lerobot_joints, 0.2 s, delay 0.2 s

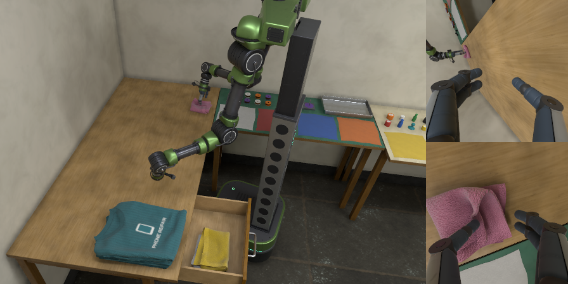R joints 21 7 77 29 -92 63, 498 -340 806, 11 -18 -98, 5 -98 19, 60, tips 0 -39 146, 12 38 147, -12 38 147. L joints 52 6 82 21 -91 -144, 387 409 877, 16 -82 -56, 20 58 -79, 51, tips 0 35 145, 12 -34 147, -12 -33 146. Torso joints 733. Base. Camera -242 1482 2113, 25 -72 -65, -93 -37 5
{"right_j1.pos": 20.6, "right_j2.pos": 7.3, "right_j3.pos": 77.5, "right_j4.pos": 28.7, "right_j5.pos": -92.4, "right_j6.pos": 63.4, "right_grip.pos": 48, "right_thumb_x.pos": 0.0, "right_thumb_y.pos": -39.3, "right_thumb_z.pos": 145.6, "right_index_x.pos": 11.5, "right_index_y.pos": 38.1, "right_index_z.pos": 146.5, "right_middle_x.pos": -11.5, "right_middle_y.pos": 38.1, "right_middle_z.pos": 146.8, "left_j1.pos": 52.2, "left_j2.pos": 5.9, "left_j3.pos": 82.4, "left_j4.pos": 20.8, "left_j5.pos": -91.0, "left_j6.pos": -143.6, "left_grip.pos": 41, "left_thumb_x.pos": 0.0, "left_thumb_y.pos": 35.2, "left_thumb_z.pos": 145.2, "left_index_x.pos": 11.5, "left_index_y.pos": -33.6, "left_index_z.pos": 146.8, "left_middle_x.pos": -11.5, "left_middle_y.pos": -33.1, "left_middle_z.pos": 146.0, "t1.pos": 732.9, "forward.pos": 0.0, "left.pos": 0.0, "turn_left.pos": 0.0}

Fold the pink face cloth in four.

{"right_j1.pos": 18.5, "right_j2.pos": 6.3, "right_j3.pos": 79.5, "right_j4.pos": 24.1, "right_j5.pos": -90.4, "right_j6.pos": 66.0, "right_grip.pos": 58, "right_thumb_x.pos": 0.0, "right_thumb_y.pos": -46.1, "right_thumb_z.pos": 145.6, "right_index_x.pos": 11.5, "right_index_y.pos": 43.1, "right_index_z.pos": 146.5, "right_middle_x.pos": -11.5, "right_middle_y.pos": 43.0, "right_middle_z.pos": 146.8, "left_j1.pos": 52.2, "left_j2.pos": 5.9, "left_j3.pos": 82.4, "left_j4.pos": 20.8, "left_j5.pos": -91.0, "left_j6.pos": -143.6, "left_grip.pos": 41, "left_thumb_x.pos": 0.0, "left_thumb_y.pos": 35.5, "left_thumb_z.pos": 145.3, "left_index_x.pos": 11.5, "left_index_y.pos": -33.8, "left_index_z.pos": 146.3, "left_middle_x.pos": -11.5, "left_middle_y.pos": -33.4, "left_middle_z.pos": 146.1, "t1.pos": 732.9, "forward.pos": 0.0, "left.pos": 0.0, "turn_left.pos": 0.0}
